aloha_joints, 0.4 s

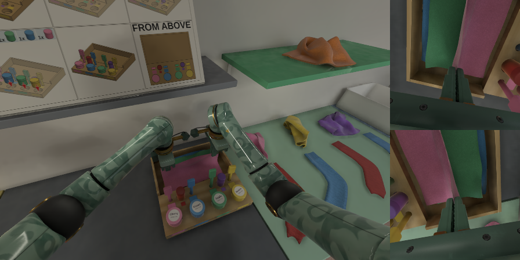R joints 44 8 -22 81 146 140 50, 550 -183 84, 8 1 -100, 99 13 8, 2. L joints 59 2 -57 73 83 -124 14, 520 13 82, 7 1 -100, -99 -13 -7, 2. Torso joints 335. Base. Head -12 42. Camera 149 -17 598, 73 -16 -67, -21 -98 0
[1.023, 0.040, -0.994, 1.267, 1.446, -2.161, 0.236, 0.02, 0.770, 0.147, -0.378, 1.422, 2.553, 2.435, 0.873, 0.02, 0.335, 0.000, 0.000, 0.000, -0.211, 0.733]

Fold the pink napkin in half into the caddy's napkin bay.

[1.049, -0.002, -0.971, 1.102, 1.383, -2.059, 0.091, 0.00, 0.816, 0.050, -0.287, 1.242, 2.493, 2.334, 0.837, 0.01, 0.335, 0.000, 0.000, 0.000, -0.211, 0.733]
